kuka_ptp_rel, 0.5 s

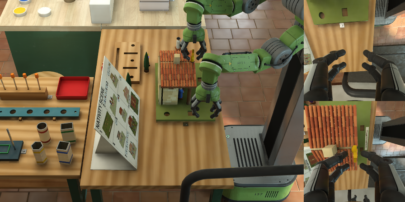R joints -35 -7 78 40 122 148 -25, 438 60 253, -5 1 -100, -100 0 5, 29, tips 18 -22 146, 18 23 147, -18 21 146, -18 -21 146. L joints 26 -33 83 57 51 -136 20, 408 355 195, 0 -1 -100, -100 9 0, 42, tips 19 29 147, 18 -29 146, -18 -29 146, -18 28 146. Torso joints 831. Base. Camera 635 1458 1383, -1 -70 -71, -100 1 1

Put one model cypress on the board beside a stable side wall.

R: PTP_REL {A1 12.27, A2 -2.77, A3 10.81, A4 -6.64, A5 0.74, A6 1.87, A7 -21.23}
R: GRIP(38.2)
R: SET_thumb({thumb_x 0.0, thumb_y -1.2, thumb_z 0.2})
R: SET_index({index_x 0.0, index_y 1.4, index_z 0.3})
R: SET_middle({middle_x 0.0, middle_y 1.6, middle_z 0.2})
R: SET_ring({ring_x 0.0, ring_y -1.8, ring_z 0.2})
L: PTP_REL {A1 -0.04, A2 0.11, A3 -0.04, A4 -0.09, A5 -0.02, A6 0.01, A7 0.03}
L: GRIP(41.9)
